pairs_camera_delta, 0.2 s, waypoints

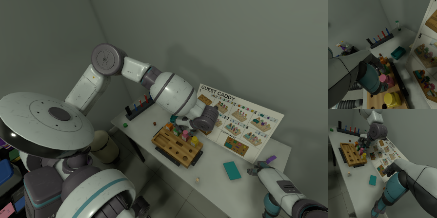R 307 272 472, 12 65 75, 10 -76 65, 119, tips 21 -14 152, 30 130 154, 6 130 155. L 123 126 832, 13 66 74, 80 37 -47, 34, tips 22 -31 153, 33 -85 155, 9 -86 154. Camera 1634, -13 -65 -74

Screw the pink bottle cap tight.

R: position x=+0 y=+0 z=+0 thumb thumb_x=+0 thumb_y=+0 thumb_z=+0 index index_x=+0 index_y=+0 index_z=+0 | L: position x=-1 y=+3 z=+4 grip=-18 thumb thumb_x=+0 thumb_y=-10 thumb_z=+0 index index_x=+0 index_y=+10 index_z=+0 middle middle_x=+0 middle_y=+10 middle_z=+0
